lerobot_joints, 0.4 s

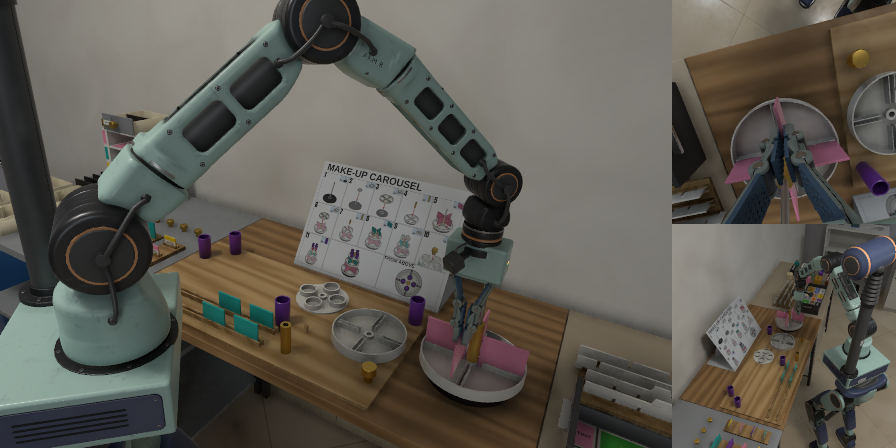R joints -10 42 -9 90 7 49 133, 574 34 140, -1 -1 -100, -72 69 0, 3. Torso joints 368. Base. Camera 159 -562 639, 25 88 -40, 97 -26 5
{"j1.pos": -9.9, "j2.pos": 42.0, "j3.pos": -8.6, "j4.pos": 90.4, "j5.pos": 6.8, "j6.pos": 48.9, "j7.pos": 132.6, "grip.pos": 2, "t1.pos": 368.2, "forward.pos": 0.0, "left.pos": 0.0, "turn_left.pos": 0.0}

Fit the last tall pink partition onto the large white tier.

{"j1.pos": -9.4, "j2.pos": 43.4, "j3.pos": -9.1, "j4.pos": 88.1, "j5.pos": 7.0, "j6.pos": 49.4, "j7.pos": 133.3, "grip.pos": 0, "t1.pos": 368.2, "forward.pos": 0.0, "left.pos": 0.0, "turn_left.pos": 0.0}
